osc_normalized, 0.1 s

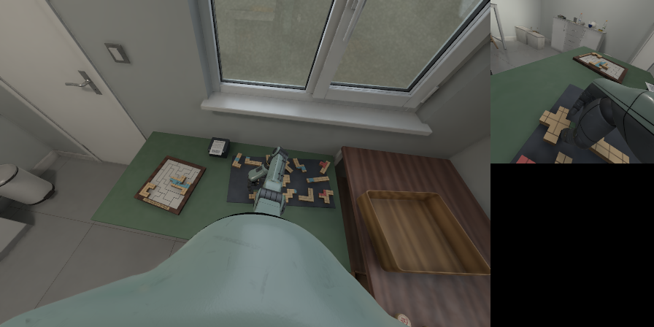R 538 1 52, -34 -6 -94, -16 99 0, 19, tips 20 30 149, 20 84 151, 8 52 90, -13 48 79. Base. Camera 102 10 941, 57 7 -82, 13 -99 0

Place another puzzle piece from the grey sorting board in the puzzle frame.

[0.000, -0.001, -0.025, 0.000, 0.000, 0.000, 0.68, 0.000, 0.000, 0.000, 0.000, 0.000, 0.000, 0.000, 0.000, 0.000, 0.000, 0.000, 0.000, 0.000, 0.000, 0.000]
